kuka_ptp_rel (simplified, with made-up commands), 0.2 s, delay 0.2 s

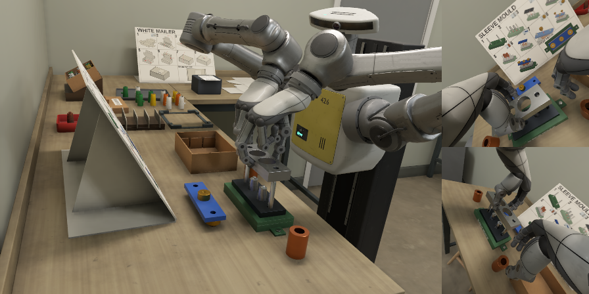R joints 112 25 -67 102 -102 84 -103, 444 173 99, 0 0 -100, 90 44 0, 42, tips 14 22 134, 26 80 135, 7 80 135, -11 44 71. L joints -25 123 44 136 90 -58 65, 500 305 117, -2 0 -100, -100 5 2, 41, tips 14 -22 134, 25 -80 135, 6 -80 135, -11 -46 60. Torso joints 496. Base. Camera 882 892 388, -41 -84 -35, -91 41 8

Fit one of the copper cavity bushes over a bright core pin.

R: PTP_REL {A1 -0.58, A2 -0.30, A3 -0.57, A4 0.49, A5 -0.82, A6 -0.37, A7 0.64}
R: GRIP(41.8)
L: PTP_REL {A1 -0.73, A2 -0.04, A3 -0.71, A4 0.63, A5 -1.61, A6 0.84, A7 0.90}
L: GRIP(26.8)
